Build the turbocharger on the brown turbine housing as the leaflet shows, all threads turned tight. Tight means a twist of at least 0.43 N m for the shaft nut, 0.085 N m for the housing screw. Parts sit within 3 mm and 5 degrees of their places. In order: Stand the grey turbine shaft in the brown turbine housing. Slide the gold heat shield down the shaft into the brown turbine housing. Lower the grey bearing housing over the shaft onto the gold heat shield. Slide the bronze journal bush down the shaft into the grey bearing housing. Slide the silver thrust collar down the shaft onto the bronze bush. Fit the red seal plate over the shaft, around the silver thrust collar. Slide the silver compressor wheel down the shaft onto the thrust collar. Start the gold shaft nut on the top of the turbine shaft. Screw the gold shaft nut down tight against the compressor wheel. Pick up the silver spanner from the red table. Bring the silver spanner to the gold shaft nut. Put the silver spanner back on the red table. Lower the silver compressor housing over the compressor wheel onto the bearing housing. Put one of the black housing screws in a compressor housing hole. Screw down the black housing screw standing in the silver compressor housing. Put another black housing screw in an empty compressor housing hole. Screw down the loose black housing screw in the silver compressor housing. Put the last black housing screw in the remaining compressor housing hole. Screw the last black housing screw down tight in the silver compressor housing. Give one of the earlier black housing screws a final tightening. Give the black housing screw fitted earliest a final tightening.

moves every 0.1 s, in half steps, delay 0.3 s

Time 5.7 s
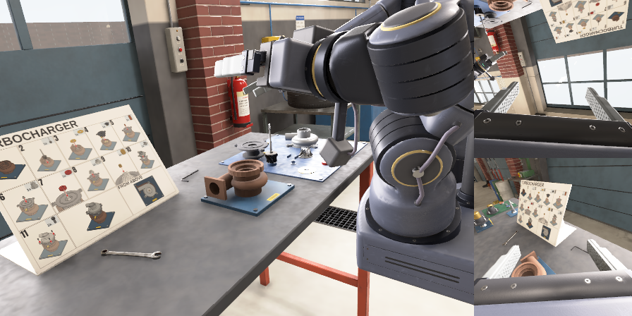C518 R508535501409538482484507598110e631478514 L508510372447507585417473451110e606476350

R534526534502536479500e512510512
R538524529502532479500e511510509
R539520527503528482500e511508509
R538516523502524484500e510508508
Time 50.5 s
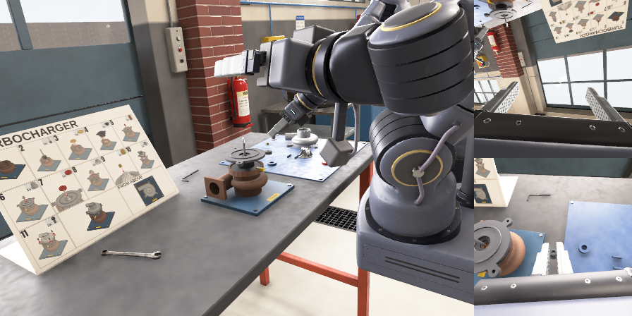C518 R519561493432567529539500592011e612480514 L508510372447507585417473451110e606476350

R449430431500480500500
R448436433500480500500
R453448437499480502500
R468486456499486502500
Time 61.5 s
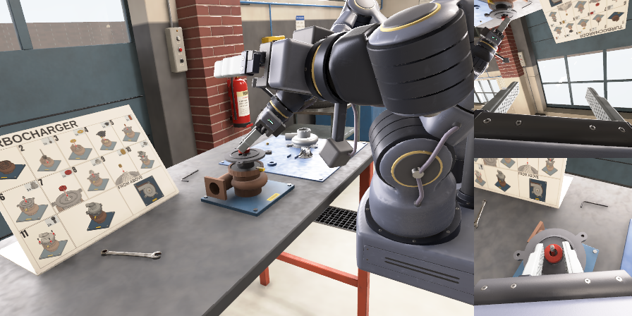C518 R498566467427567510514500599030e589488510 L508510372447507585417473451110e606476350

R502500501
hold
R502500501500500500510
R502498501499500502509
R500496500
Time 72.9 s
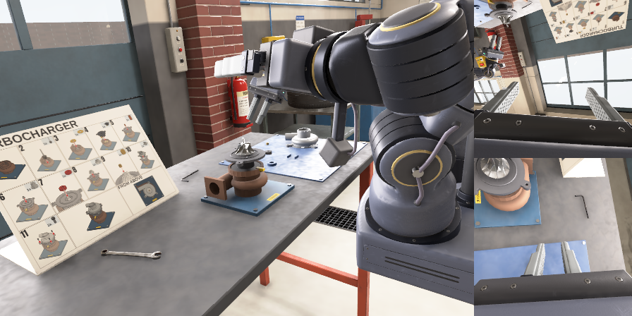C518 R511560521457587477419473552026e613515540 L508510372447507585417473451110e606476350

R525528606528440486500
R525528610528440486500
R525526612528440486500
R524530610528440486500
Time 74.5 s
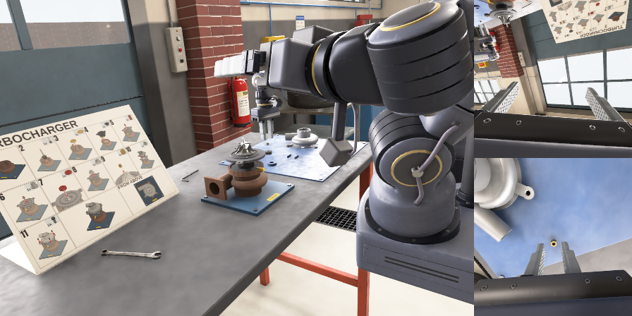C518 R523592580500600500419500441026e587535535 L508510372447507585417473451110e606476350

R499498497
hold
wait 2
R503510499
R503520499
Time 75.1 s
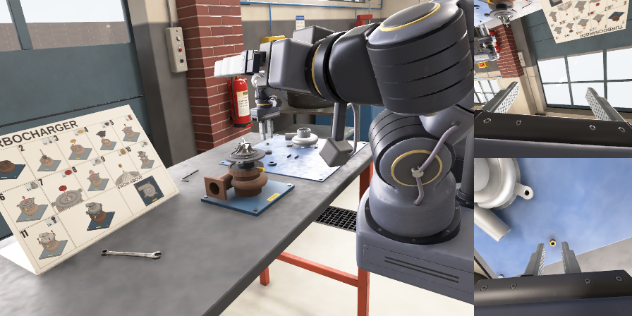C518 R523592580500600500419500442026e587535534 L508510372447507585417473451110e606476350

R503526499
R501522498
R501512498
R503504499
hold
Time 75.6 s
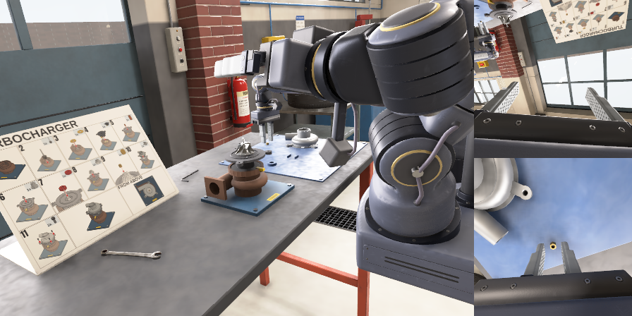C518 R523596580500600500419500441026e587537535 L508510372447507585417473451110e606476350

R503498499500500500474
hold
hold
hold
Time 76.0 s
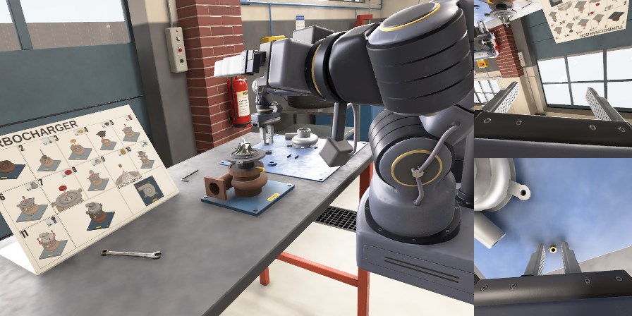C518 R523597580500600500419500442026e588537535 L508510372447507585417473451110e606476350

hold
hold
hold
hold
hold
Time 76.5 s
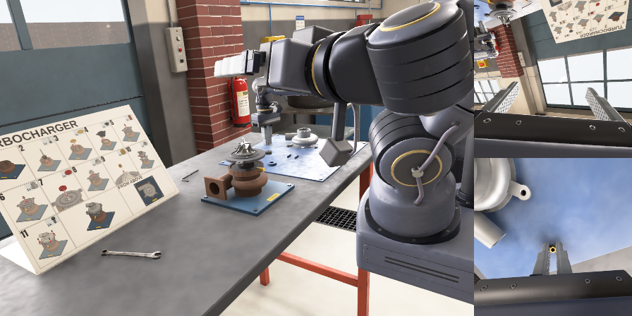C518 R523597580500600500419500442009e588537535 L508510372447507585417473451110e606476350

hold
R499470493500498500500
R498444480500494500500
R490432446500486500500
R485442416500478500500
R481448395500472500500
R481452390500470500500
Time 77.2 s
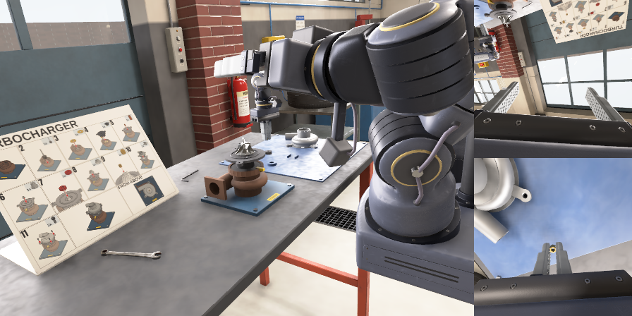C518 R522589575500600500422500438009e590532536 L508510372447507585417473451110e606476350

R481456390498470499500
R477456389498470499500
R477454389498470499500
R481454390498470499500
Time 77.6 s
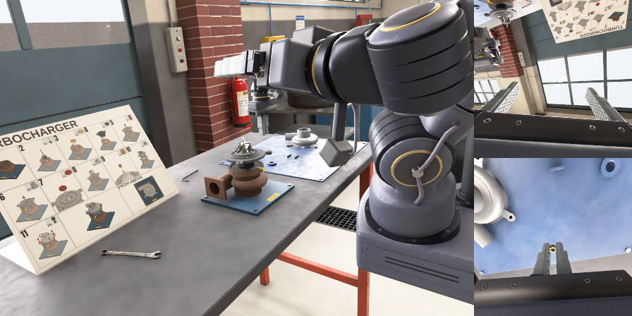C518 R518579554500600501436500423009e594524536 L508510372447507585417473451110e606476350

R481454390499470502500
R481456390500470500500
R480456392500470500500
R479454389500470500500
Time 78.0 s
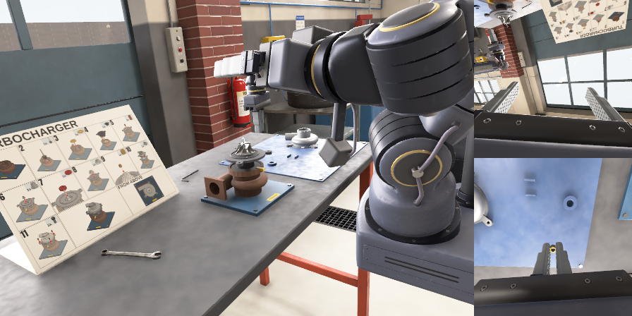C518 R513570531500600500454500411009e591518533 L508510372447507585417473451110e606476350

R480456392500470500500
R480456392498470499500
R479454389498470499500
R480456392500472500500
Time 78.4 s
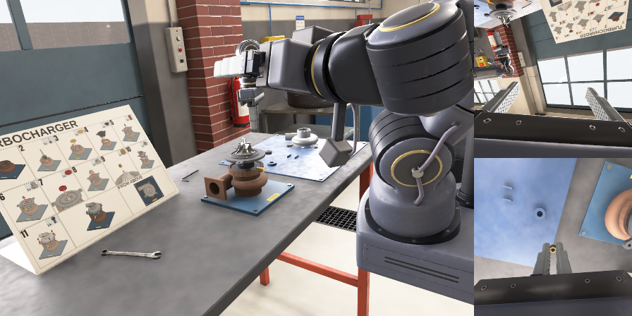C518 R509561510500600501473501404009e585513526 L508510372447507585417473451110e606476350

R480456392499470502500
R481456395499470502500
R481460395500472500500
R483472402500474500500
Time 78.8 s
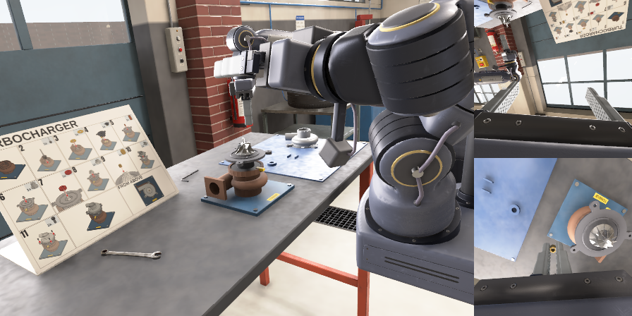C518 R504552487500600500494500400009e575509516 L508510372447507585417473451110e606476350

R489504433500482500500
R497530466500490500500
R501532492
hold
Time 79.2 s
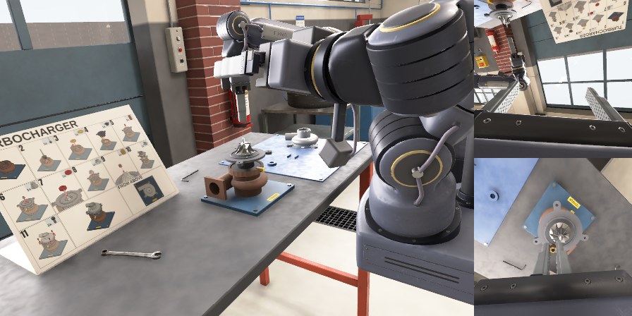C518 R501548468500600500512500401009e567507505 L508510372447507585417473451110e606476350

hold
hold
hold
hold
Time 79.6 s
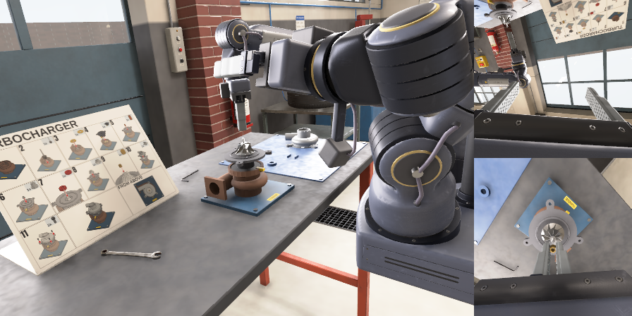C518 R501552467500600500513500401009e567509505 L508510372447507585417473451110e606476350

R504498502
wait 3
R504506502499486502500
R504512502499474502500
R504516502500474500500
R503516499500482500500
R503518499500490500500
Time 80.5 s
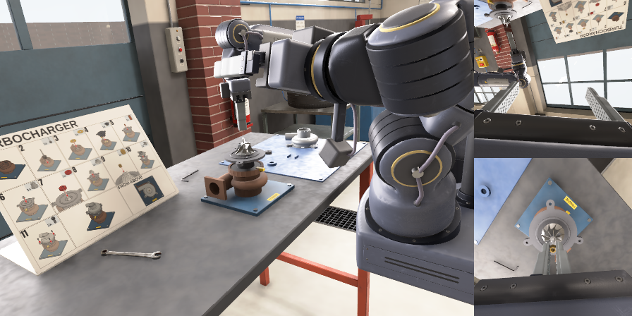C518 R501553467500600500519500402009e567510507 L508510372447507585417473451110e606476350

R503518499
R502518501e496514505
R502516501e497518507
R504510502e498508504
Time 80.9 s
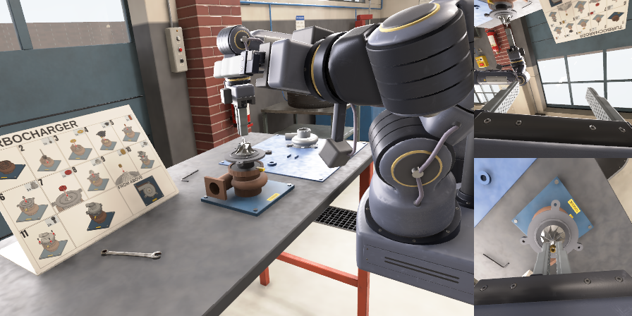C518 R501556467500600500530500405009e567511507 L508510372447507585417473451110e606476350

Re501502503
hold
hold
R502500501500506500500
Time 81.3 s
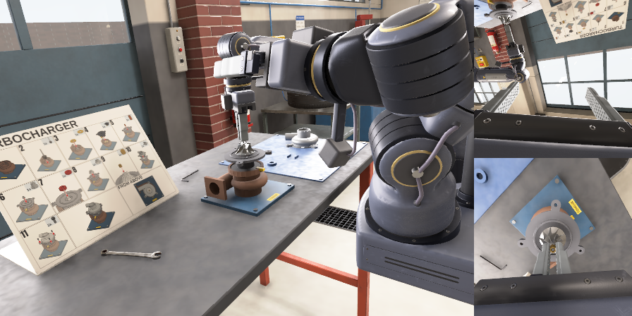C518 R501559467500600500530500405009e566513508 L508510372447507585417473451110e606476350

R502500501500546500500
R502500501500588500500
R502500501500614500500
R504500502500618500500
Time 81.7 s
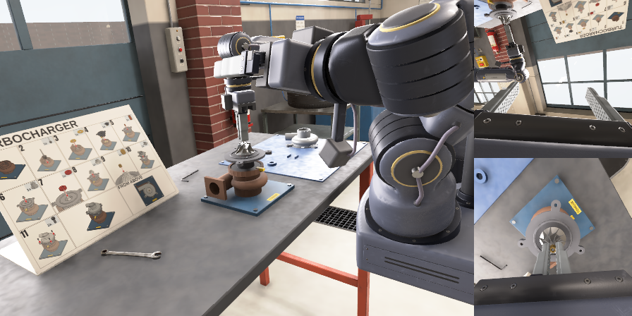C518 R501559467500600500527500404009e566513508 L508510372447507585417473451110e606476350

R504500502500618500500
R502500501500618500500
R502500501501616498500
R502500501501618498500
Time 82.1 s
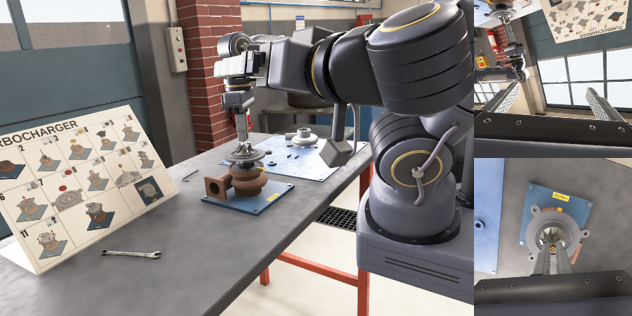C518 R501559467500600500451500413009e568509507 L508510372447507585417473451110e606476350

R504500502500618500500
R504500502500618500500
R504500500500618500500
R504500500501618498500
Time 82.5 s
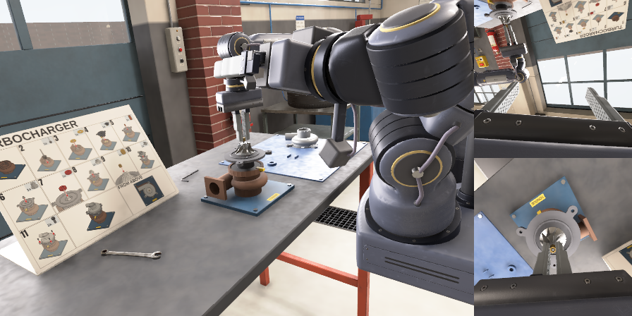C518 R501559467500600500403500477009e569505506 L508510372447507585417473451110e606476350

R504500500501618498500
R504502502501620498500
R504500502501620498500
R504500502501616498500
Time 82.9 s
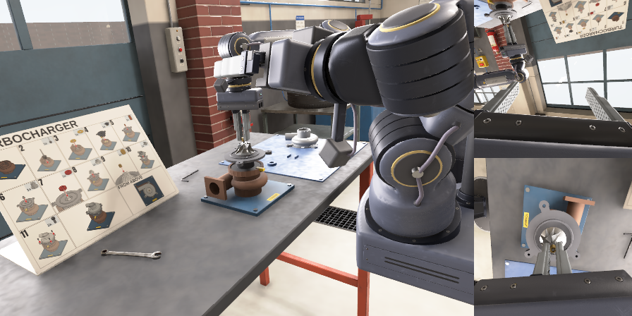C518 R501559467500600500417500556009e570501504 L508510372447507585417473451110e606476350

R504500502500616500500e505484489
R504500500502616501500
R504502500501618498500
R504502502501618498500
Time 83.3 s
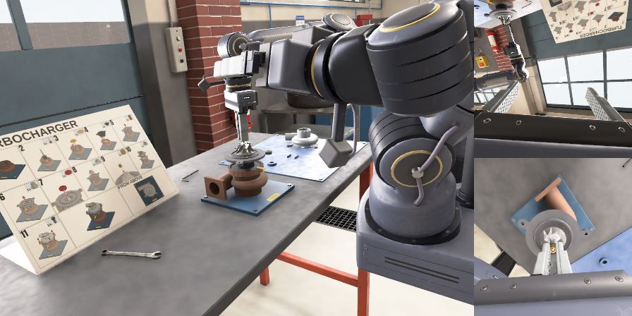C518 R501559467500600499486501599009e572497501 L508510372447507585417473451110e606476350

R504500502501620498500
R504500502501620498500
R504500502501618498500
R504500500501616498500
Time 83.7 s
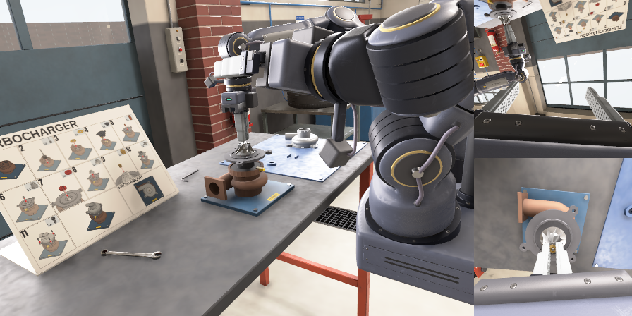C518 R501559467500600499563501577009e573493498 L508510372447507585417473451110e606476350

R504502500501620498500
R503502499501620498500
R502500501501616498500
R504500502501610498510
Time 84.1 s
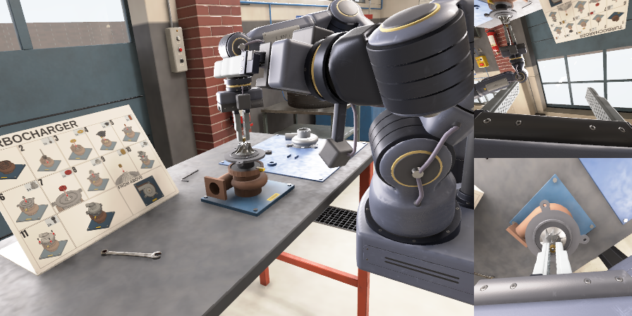C518 R501559467499600499600501505009e574490494 L508510372447507585417473451110e606476350

R504500502501574498508
hold
R502500501500504500500
R504500502500500500500
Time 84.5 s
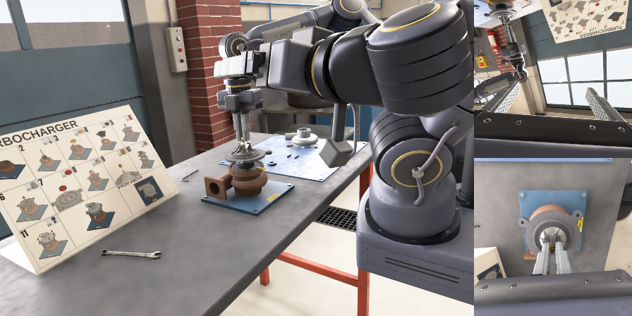C518 R501559467500600500574500433009e575487490 L508510372447507585417473451110e606476350

hold
R503498499
hold
hold
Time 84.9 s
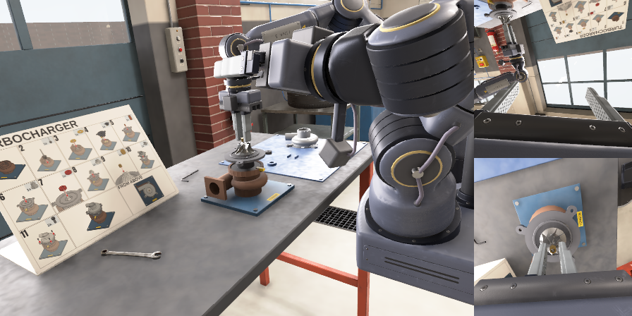C518 R501560467500600500570500429019e575487490 L508510372447507585417473451110e606476350

hold
hold
hold
R502500501500452500500
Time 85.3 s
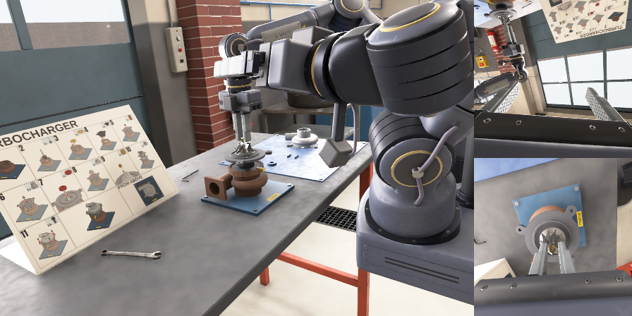C518 R501559467500600500570500429017e575487490 L508510372447507585417473451110e606476350

R502500501500404500500
R504500502500376500500
R504498502500378500500
R502500501500376500500
R502500501500376500500
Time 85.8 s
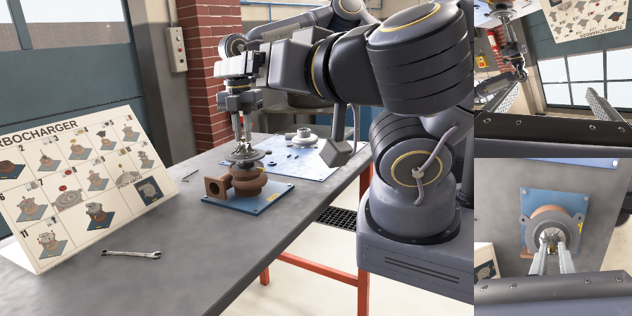C518 R501560467500600500597500474017e574489493 L508510372447507585417473451110e606476350

R502498501499374502500
R503498499499374502500
R504500502500374500500
R502500501500378500500
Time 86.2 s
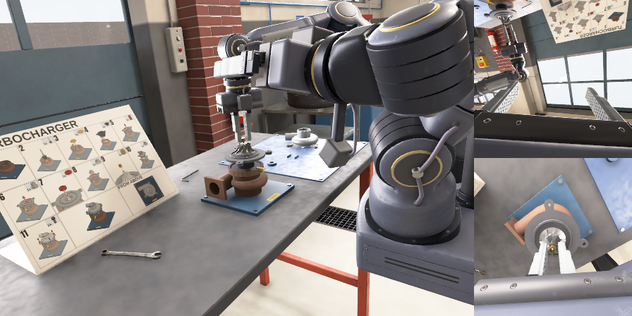C518 R501560467500600500582500557017e573493497 L508510372447507585417473451110e606476350

R502500501500376500500
R503500499499376502500
R504500500500378500500
R504500502500374500500
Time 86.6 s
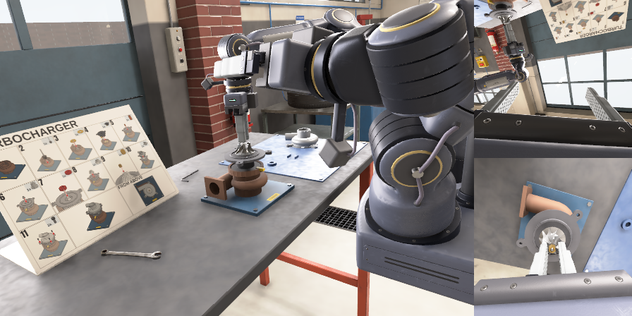C518 R501560467500600500508500600017e571498501 L508510372447507585417473451110e606476350

R502498501500376500500
R502498501500378500500
R503500499500378500500
R502500501500378500500
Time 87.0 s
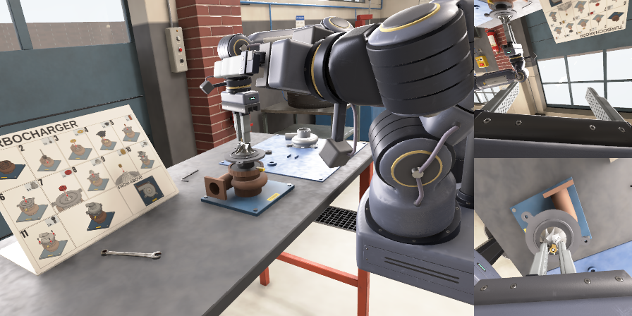C518 R501560467500600500428500570017e570502504 L508510372447507585417473451110e606476350

R502500501500374500500
R503498499500374500500
R503498499500376500500
R504500500500374500500
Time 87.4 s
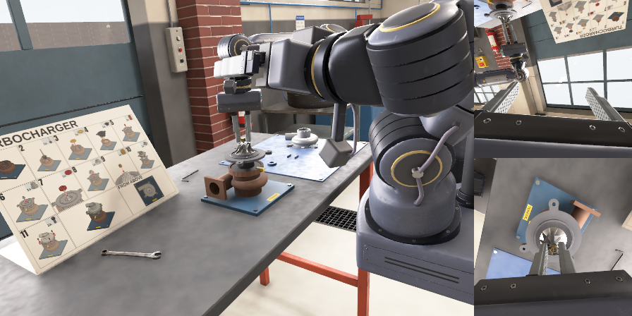C518 R501560467500600500400500491017e568506506 L508510372447507585417473451110e606476350

R504500502500374500500
R502500501500384500483
R502500501500424500500
R503498499500470500500
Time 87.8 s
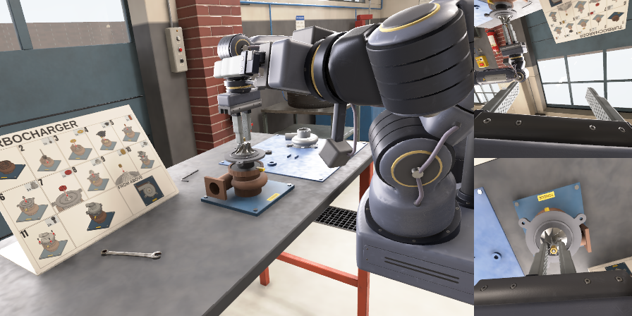C518 R501560467500600500443500418017e567510507 L508510372447507585417473451110e606476350

hold
hold
hold
hold
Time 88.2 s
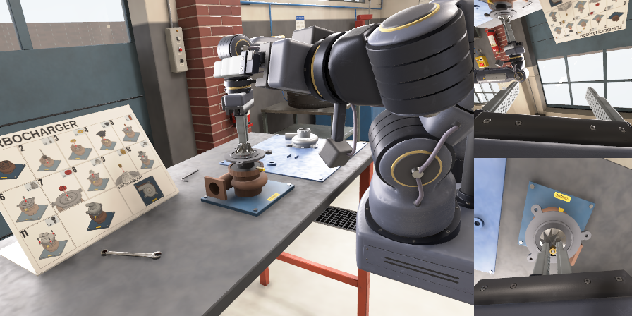C518 R501560467500600500474500403009e567511508 L508510372447507585417473451110e606476350

hold
R502498501500548500500
R502498501500598500500
R504498502500622500500e505488498
R504498502500624500500
R504498502500626500500
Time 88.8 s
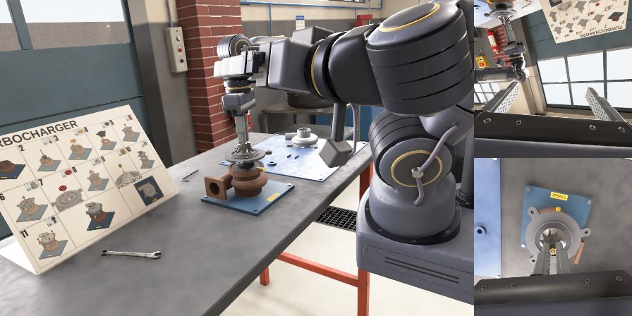C518 R501560467500600500444500417009e567510507 L508510372447507585417473451110e606476350

R502498501502624501500
R504498502502626501500
R504498502500622500500
R504498502500624500500
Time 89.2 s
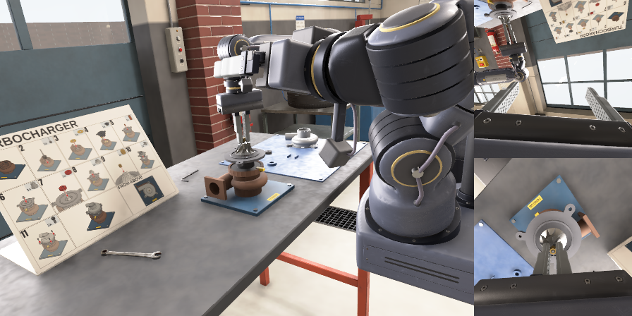C518 R501560467500600500401500490009e568506506 L508510372447507585417473451110e606476350

R502498501501626498500
R504498502501626498500
R504498502502626501500
R504498500502626501500
